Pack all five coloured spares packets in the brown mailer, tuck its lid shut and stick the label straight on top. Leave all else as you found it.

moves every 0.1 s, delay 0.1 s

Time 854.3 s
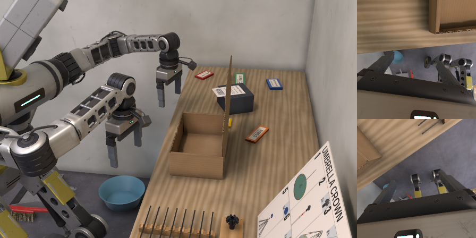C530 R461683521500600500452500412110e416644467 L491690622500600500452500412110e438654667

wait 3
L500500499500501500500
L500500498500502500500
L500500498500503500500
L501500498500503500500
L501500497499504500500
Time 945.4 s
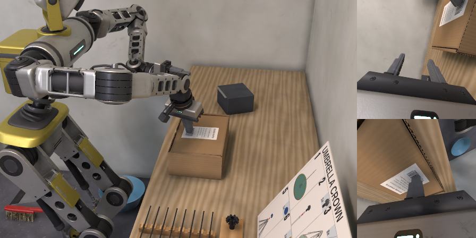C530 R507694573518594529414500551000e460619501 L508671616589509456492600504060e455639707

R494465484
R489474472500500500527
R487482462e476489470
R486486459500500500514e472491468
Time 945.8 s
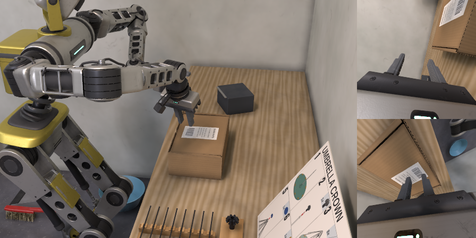C530 R504682564518594530414500551027e454613493 L508671616589509456492600504060e455639707

R485487458
R485487457500500501515
R485487457
R485487458500500500514
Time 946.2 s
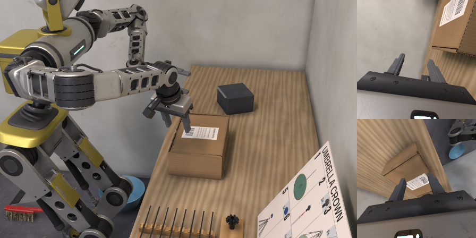C530 R497676546518594530414500551056e441611480 L508671616589509456492600504060e455639707

R484487458
R485488460
R491493475
hold
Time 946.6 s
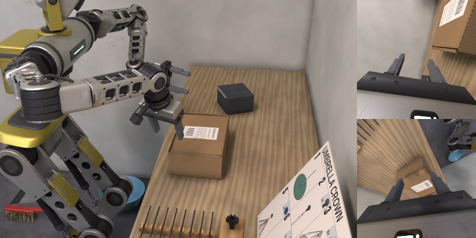C530 R491671528518594530414500551070e425612469 L508671616589509456492600504060e455639707

hold
hold
R500500500
hold
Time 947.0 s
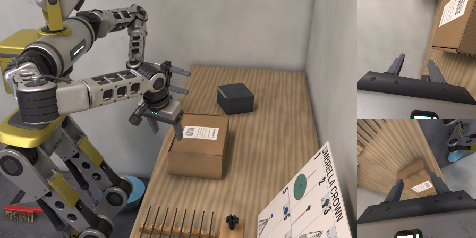C530 R491670528518594530414500551070e424613468 L508671616589509456492600504060e455639707

hold
hold
hold
hold
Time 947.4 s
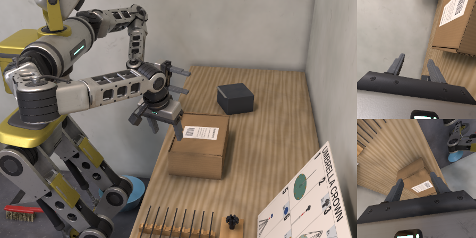C530 R491670528518594530414500551070e424613468 L508671616589509456492600504060e455639707

hold
hold
hold
hold
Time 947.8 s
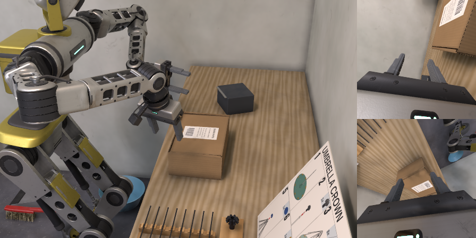C530 R491670528518594530414500551070e424613468 L508671616589509456492600504060e455639707

done
